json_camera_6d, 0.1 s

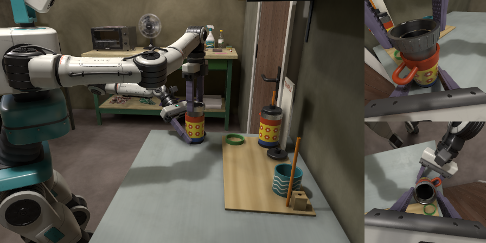R 50 -63 1041, 1 93 38, 45 -34 82, 75. L 55 63 1086, 58 75 -33, -72 27 -64, 73. Camera 489, -1 -93 -38
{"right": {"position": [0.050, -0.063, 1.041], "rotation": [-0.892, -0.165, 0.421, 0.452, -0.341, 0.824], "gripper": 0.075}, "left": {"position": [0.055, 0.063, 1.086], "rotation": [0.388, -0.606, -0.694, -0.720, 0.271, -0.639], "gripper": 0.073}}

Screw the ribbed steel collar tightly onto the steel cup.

{"right": {"position": [0.050, -0.055, 1.045], "rotation": [-0.892, -0.165, 0.421, 0.452, -0.341, 0.824], "gripper": 0.073}, "left": {"position": [0.055, 0.063, 1.086], "rotation": [0.389, -0.606, -0.694, -0.719, 0.271, -0.640], "gripper": 0.067}}
